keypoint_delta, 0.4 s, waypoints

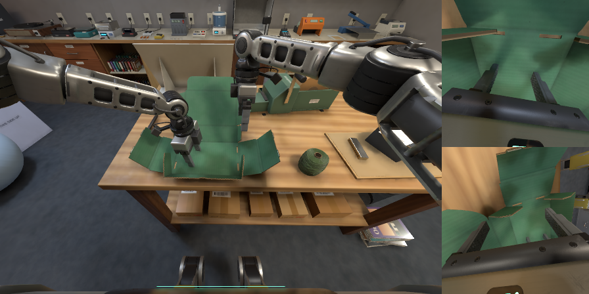R 74 314 404, 0 97 -23, -3 -23 -97, 110. L -96 423 331, 13 99 -3, 20 0 98, 65. Base. Head 0 49. Camera 439, 0 75 66, 100 0 0

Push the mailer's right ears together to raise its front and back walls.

R497530481498500501500501500 L501509500500500495501500503 B500500500 E499500
